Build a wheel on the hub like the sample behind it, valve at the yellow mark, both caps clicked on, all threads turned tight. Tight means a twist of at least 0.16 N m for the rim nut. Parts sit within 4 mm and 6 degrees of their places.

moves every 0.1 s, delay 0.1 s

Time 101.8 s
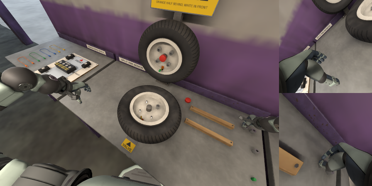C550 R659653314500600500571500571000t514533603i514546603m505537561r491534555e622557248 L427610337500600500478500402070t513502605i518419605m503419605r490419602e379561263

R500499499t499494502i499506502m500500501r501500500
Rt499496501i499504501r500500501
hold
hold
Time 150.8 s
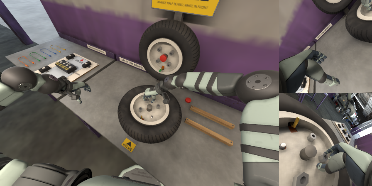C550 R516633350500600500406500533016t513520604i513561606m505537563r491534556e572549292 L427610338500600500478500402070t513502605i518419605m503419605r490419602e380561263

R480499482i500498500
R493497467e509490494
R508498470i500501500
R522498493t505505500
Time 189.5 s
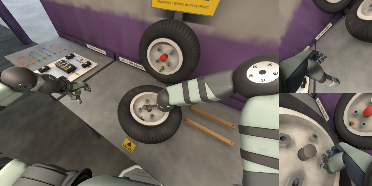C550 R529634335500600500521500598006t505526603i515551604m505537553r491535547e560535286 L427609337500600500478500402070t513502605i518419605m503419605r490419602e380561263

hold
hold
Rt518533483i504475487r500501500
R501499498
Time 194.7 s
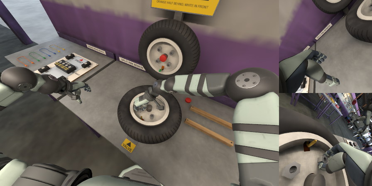C550 R502634330500600500400500505008t510524604i514553604m505536560r491534552e569545290 L427609337500600500478500402070t513502605i518419605m503419605r490419602e379561263

R500498499501522500500t507520494i502483494r500500498
R501498499501520500500t509524491i503480492m500500497r500500498
R501499499501519500500t510527489i503478490r500500498
R501499498500518500500t511530486i500475486m500500497r500501498
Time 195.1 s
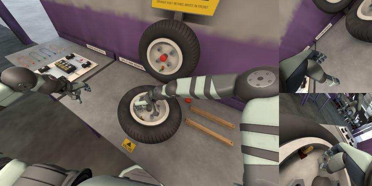C550 R502634330500600500406500533007t508525604i518551605m505536557r492534551e571543289 L427610337500600500478500402070t513502605i518419605m503419605r490419602e379561263

R500498496500514500500t511532484i497472483r500501498
R500498499501510500500t515533483i502470482m500501498r500501498
R501498500501507500500i503471483
R502498500500506500500t519534482i504472484r500501499
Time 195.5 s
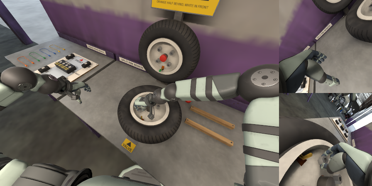C550 R502634330500600500415500553006t504526603i515551604m505537553r491535548e571542289 L427610337500600500478500402070t513502605i518419605m503419605r490419602e380561263

R502498500500507500500
R502498500500507500500e499502501
R501499499500498500500t520535481
hold
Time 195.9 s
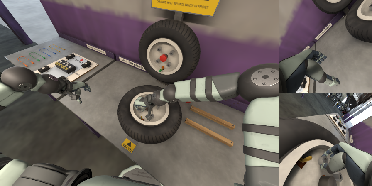C550 R502634329500600500419500559006t504526603i515551604m505537553r491536547e571542289 L427610337500600500478500402070t513502605i518419605m503419605r490419602e380561263

hold
Rt521535480i505472485
hold
Rt514523491i502482492
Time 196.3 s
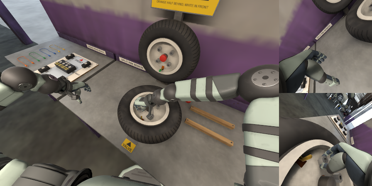C550 R502634329500600500416500555006t505526603i515551604m505537553r491536547e571542289 L427609337500600500478500402070t513502605i518419605m503419605r490419602e380561263

R501498499t502504499i500496499
Rt499500500i501500500
R501497498t500499500i500501500
R501493498
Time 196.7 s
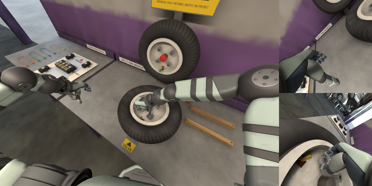C550 R502634330500600500417500555009t504523604i515553605m505537553r491536547e571542288 L427609337500600500478500402070t513502605i518419605m503419605r490419602e380561263

R501485498t501500500i500500499
R503478502500499500500t501497500i500503500
R509475511500495500500t504491500i499509500m500499504r500499503
R516478522500491500500t505492501i498510501m500500505r500499504
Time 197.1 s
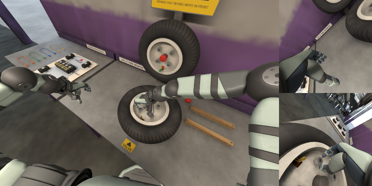C550 R503626332500600500415500553015t506520604i515557605m505537554r491535548e572538286 L427609337500600500478500402070t513502605i518419605m503419605r490419602e380561263

R524488533500487500500t505495501m500500505r500499505
R526502535500486500500t504499500i499502500m500500505r500499505
R519517526500489500500t503500500m500500504r500499504
R509524513500494500500i500499500m500500503
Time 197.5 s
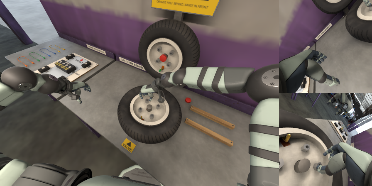C550 R512624344500600500408500539022t511515604i513563605m505537560r492534553e574541287 L427609337500600500478500402070t513502605i518419605m503419605r490419602e379561263

R503523503t501500500
R501516499m500500501r500500501
hold
R501501499
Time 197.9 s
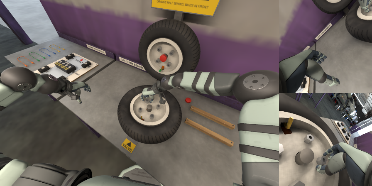C550 R513633346500600500407500535022t512515604i513563605m505537562r492534555e573548290 L427609337500600500478500402070t513502605i518419605m503419605r490419602e379561263

hold
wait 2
R501501499t500502500i499498500
R501502500500501500500t500506500i499494500
R502501500500502500500t500509500i500491500
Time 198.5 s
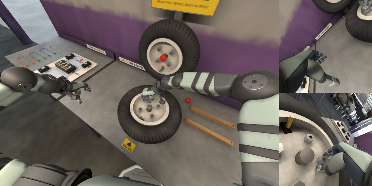C550 R513633346500600500407500536021t512516604i513562605m505537562r492534555e573548291 L427609337500600500478500402070t513502605i518419605m503419605r490419602e379561263

R501500499500504500500t500511500i501489500
R501499498501512500500i501490500
R500499498501521500500t501506498i501494498m500500499r500500499
R501499499500526500500t503520493i503482492m500500497r500500498
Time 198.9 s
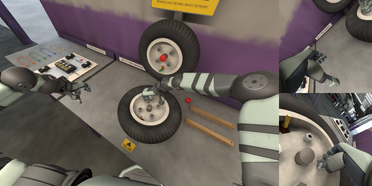C550 R513634346500600500410500543011t512522605i513554606m505537562r492534555e573547290 L427609337500600500478500402070t513502605i518419605m503419605r490419602e379561263

R501499499500528500500t505532485i506471483r500500497
R501499499501527500500t505533484i506470483m500500497
R501498499501525500500t507535482i506468482m500500497r500500498
R502498499501522500500r500500498
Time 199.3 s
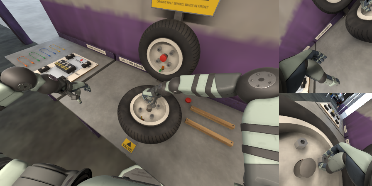C550 R513634346500600500433500574007t509524604i514551604m505537559r492534553e572544289 L427609337500600500478500402070t513502605i518419605m503419605r490419602e379561263

R502498500501520500500t511534483m500500497r500500498
R502498500501519500500t513534483i505469482r500500498e490500502
R502498499501520500500
R502498499500520500500t516534482m500500498r500501498
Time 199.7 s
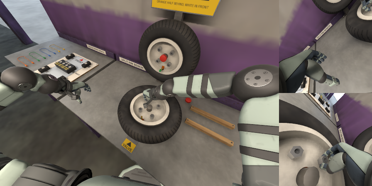C550 R513634346500600501461500592006t504525603i515550604m505537556r492534550e567543290 L427609337500600500478500402070t513502605i518419605m503419605r490419602e380561263

R503497499500519500500
R503497499500515500500t520534482i505471483m500500498r500501498
R503497499500510500500
R502499498500498500500
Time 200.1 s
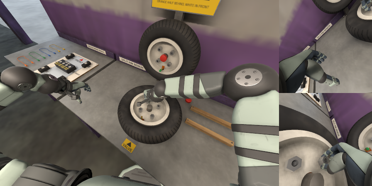C550 R513634346500600500481500598005t502526602i515550604m505537554r492535548e563543290 L427609337500600500478500402070t513502605i518419605m503419605r490419602e380561262

Rt523534482m500501499r500501499
hold
hold
Rt523535481
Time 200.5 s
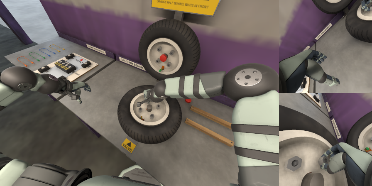C550 R512634346499600501479499598006t502526603i515550604m505538553r491536547e563543290 L427609337500600500478500402070t513502605i518419605m503419605r490419602e380561262

Rt516526490i503478489
R502498498t506508499i500493498
R502497498t500499500i500501500
R502497498
R502494498t501499500
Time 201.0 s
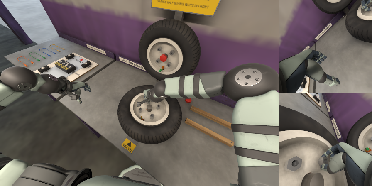C550 R513634346499600501479499598008t501525603i515551605m505538553r491536547e563543290 L427609337500600500478500402070t513502605i518419605m503419605r490419602e380561262

R502483498i500500499
R502473497500498500500t501497500i500501500
R503470489500491500500t504492500i500506500m500499503r500499503
R504473480500483500500t507491501i499510501m500500505r500498505
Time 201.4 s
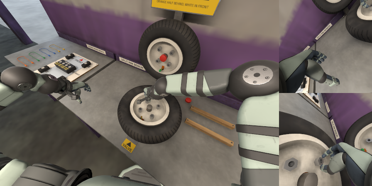C550 R513626345500600501477499597011t502522603i515554605m505538553r492536547e566536286 L427609337500600500478500402070t513502605i518419605m503419605r490419602e380561263

R506483473499476500500t507494501i498508500m500500505r500498505
R508494470499472500500t506498501i498504500m500500505r500499505
R509500469499470500500t504500501m500500504e534503489
R508501469500470500500m500499504r500500503e533505489
